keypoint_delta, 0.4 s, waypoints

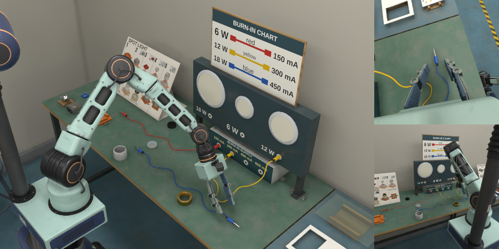R 126 1159 1122, 32 88 -35, -74 1 -67, 50. Base. Camera 1229, 0 58 81, 100 1 0

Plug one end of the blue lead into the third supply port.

R504512498485500485516500513
